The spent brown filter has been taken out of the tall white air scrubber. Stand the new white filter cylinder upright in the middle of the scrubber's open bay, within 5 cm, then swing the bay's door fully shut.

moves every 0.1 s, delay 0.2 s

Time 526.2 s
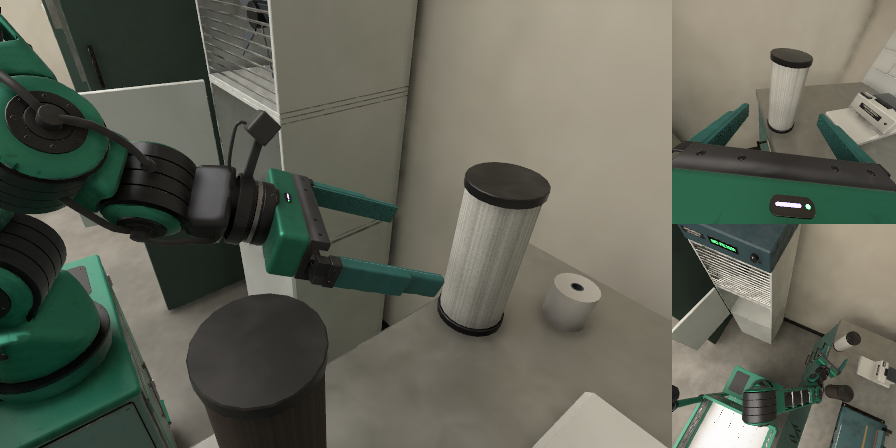C535 R522569340590538520522500402128e388472342

hold
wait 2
R508502500
R518505503
R530509506
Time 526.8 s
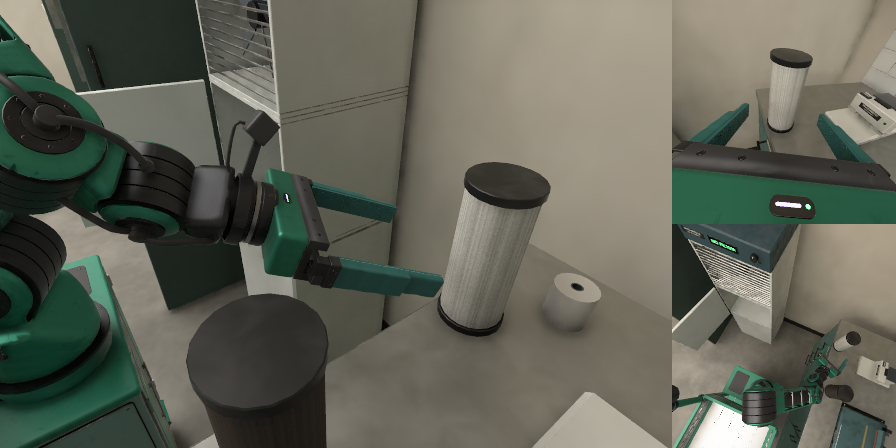C535 R522569340590538520522500402128e388472342

R537509506
R542511507
R542511508
R538509508
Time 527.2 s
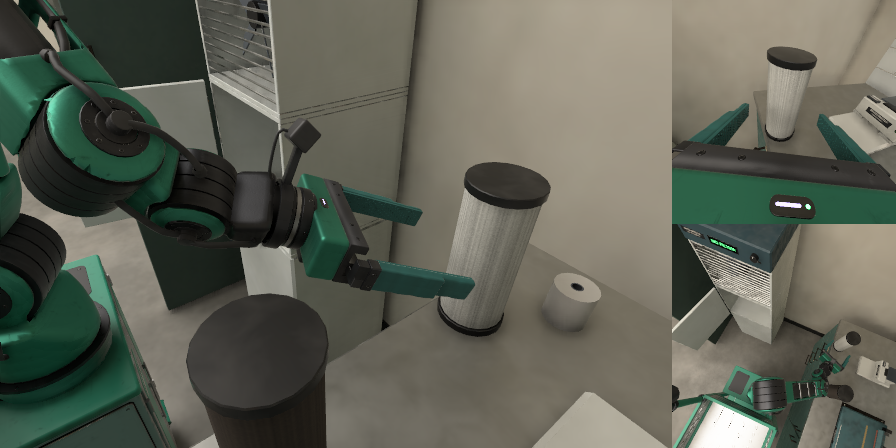C535 R533572342590538520522500402128e401473346

R533508507
R524505505
R517503502
R508501500
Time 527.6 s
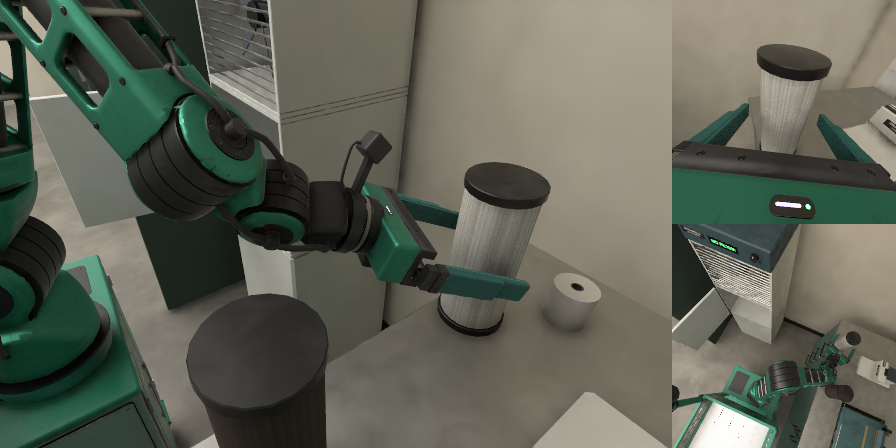C535 R550577346590538521522500402128e418477351

hold
hold
R498499499500501500460
R498499499500501500460
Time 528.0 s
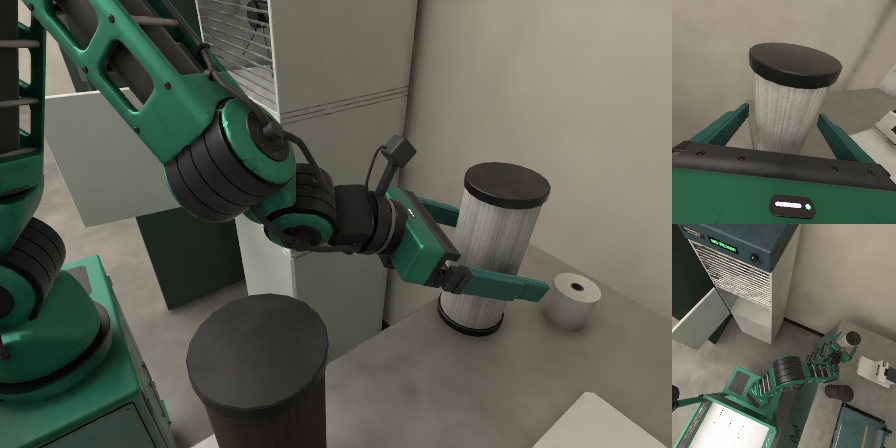C535 R555578347590538520522500402128e423479352

R499498499500500500460
R499499499500500500460
R499499499500500500477
hold
